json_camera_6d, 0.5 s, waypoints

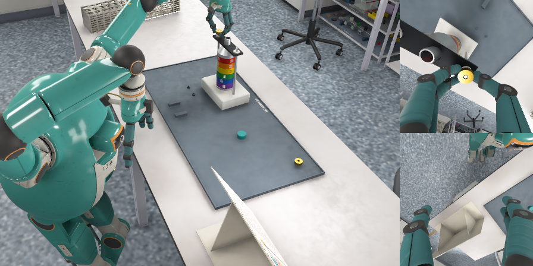R -157 22 1110, -1 76 65, 21 -64 74, 126, tips 0 -75 146, 12 74 147, -12 74 147. L 76 -408 1751, -1 75 66, -83 -37 42, 20, tips 0 19 145, 12 -18 147, -12 -18 147. Base. Camera 1108, 1 -76 -65
{"right": {"position": [-0.157, 0.022, 1.110], "rotation": [-0.979, -0.139, 0.151, 0.205, -0.636, 0.744], "gripper": 0.126, "thumb": [0.000, -0.075, 0.146], "index": [0.012, 0.074, 0.147], "middle": [-0.012, 0.074, 0.147]}, "left": {"position": [0.076, -0.408, 1.751], "rotation": [-0.561, 0.539, -0.628, -0.828, -0.374, 0.419], "gripper": 0.020, "thumb": [0.000, 0.019, 0.145], "index": [0.012, -0.018, 0.147], "middle": [-0.012, -0.018, 0.147]}, "base": [0.000, 0.000, 0.000]}

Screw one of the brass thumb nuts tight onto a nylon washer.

{"right": {"position": [-0.157, 0.021, 1.110], "rotation": [-0.979, -0.139, 0.151, 0.205, -0.636, 0.744], "gripper": 0.126, "thumb": [0.000, -0.075, 0.146], "index": [0.012, 0.074, 0.147], "middle": [-0.012, 0.074, 0.147]}, "left": {"position": [0.078, -0.409, 1.753], "rotation": [-0.981, -0.136, 0.138, 0.193, -0.641, 0.743], "gripper": 0.003, "thumb": [0.000, -0.005, 0.133], "index": [0.012, 0.002, 0.138], "middle": [-0.012, 0.002, 0.138]}, "base": [0.000, 0.000, 0.000]}
